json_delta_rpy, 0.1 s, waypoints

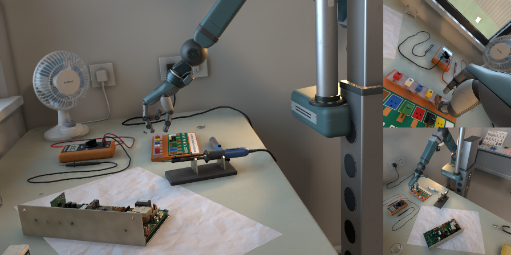R 164 581 55, -4 3 -100, 26 96 2, 11, tips 15 28 124, 15 66 125, 6 43 74. Base. Camera -1140 653 417, 95 -12 -27, -15 -98 -9

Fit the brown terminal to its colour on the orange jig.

{"arm": {"position": {"x": 0.0, "y": -0.3, "z": 0.0}, "rotation": {"roll": 0.3, "pitch": -0.6, "yaw": 0.7}, "grip": 0.11, "thumb": {"thumb_x": 0.0, "thumb_y": 0.3, "thumb_z": 0.3}, "index": {"index_x": -0.5, "index_y": -1.9, "index_z": -0.1}, "middle": {"middle_x": 0.0, "middle_y": 0.8, "middle_z": 0.6}}, "base": {"forward": 0.2, "left": 0.0, "turn_left": 0.0}}
